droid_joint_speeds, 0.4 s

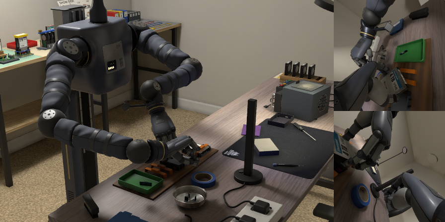R joints 46 50 -50 70 -37 51 67, 641 -241 107, 54 47 -70, 3 81 58, 0, tips 14 37 124, 18 49 125, 6 44 68, -10 41 61, -21 40 55. L joints 72 -6 -89 85 37 -74 43, 488 -193 80, 17 17 -97, -67 74 1, 63, tips 15 -9 125, 23 -86 125, 7 -86 125, -10 -43 56, -22 -42 51. Torso joints 623. Base. Camera 1299 -1426 798, -51 78 -36, 84 54 -1

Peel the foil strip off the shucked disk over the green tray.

[-0.01, 0.01, 0.01, 0.00, 0.01, 0.01, -0.01, 1.00, 0.000, -0.003, -0.001, 0.000, 0.000, 0.000, 0.000, 0.000, 0.000, 0.000, 0.000, 0.000, 0.000, 0.000, 0.000, 0.00, -0.01, 0.00, -0.01, 0.00, 0.00, 0.00, 0.50, 0.000, 0.000, 0.000, 0.000, 0.000, 0.000, 0.000, 0.000, 0.000, 0.000, 0.000, 0.000, 0.000, 0.000, 0.000, 0.000, 0.000, 0.000, -0.088]
